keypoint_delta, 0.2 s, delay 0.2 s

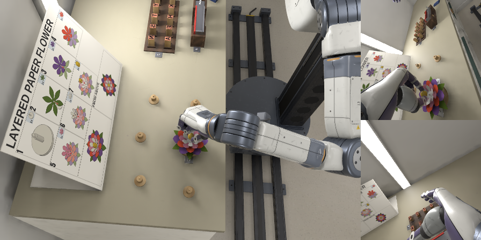R 43 596 831, -41 61 -68, -73 22 64, 96, tips 15 -12 123, 21 106 124, 4 106 125, -13 107 122, -28 104 102. L 61 779 363, -26 96 -12, 45 1 -89, 3, tips 15 -34 124, 15 -61 125, 7 -44 69, -10 -41 61, -21 -40 56. Camera 856, 3 89 46, 100 -4 0

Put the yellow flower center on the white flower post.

R500500500 L500504500499500504503500496t500496499i501504498m500500500r500500500l500500501
